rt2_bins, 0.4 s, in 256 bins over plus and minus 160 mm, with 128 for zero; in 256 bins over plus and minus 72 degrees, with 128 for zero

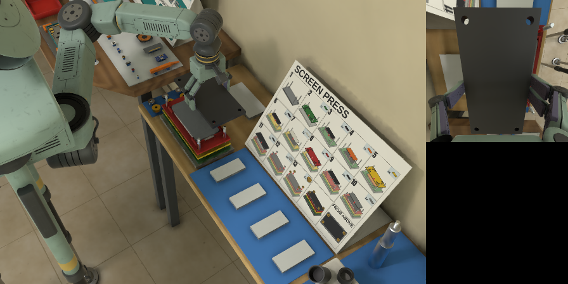R 638 53 127, 1 0 -100, -100 -1 -1, 109. Camera 154 -799 1099, 32 55 -77, 86 -51 -1

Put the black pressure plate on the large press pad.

0 94 124 117 128 128 127 47
